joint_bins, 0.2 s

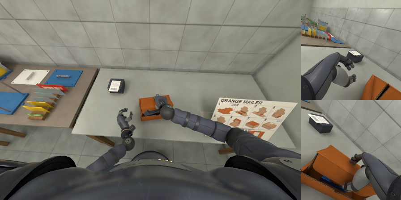R joints 27 29 -69 107 -8 -67 68, 479 -48 120, 19 3 -98, 97 15 19, 71, tips 15 5 124, 24 90 125, 6 91 125, -10 40 66, -21 40 60. L joints -12 20 -44 96 -80 -61 166, 438 149 104, 86 -29 -43, -41 -88 -22, 20, tips 15 -31 123, 24 -66 125, 6 -66 125, -10 -40 65, -21 -39 59. Torso joints 849. Base. Head 0 58. Camera 119 0 766, 53 0 -85, 0 -100 0

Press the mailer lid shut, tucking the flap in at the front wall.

118 130 126 128 104 136 139 153 128 125 128 128 129 128 128 129 128 128 128 128 128 128 128 137 137 129 119 122 135 121 69 128 131 129 128 127 128 128 127 129 128 128 129 128 128 128 128 128 128 128 128 128
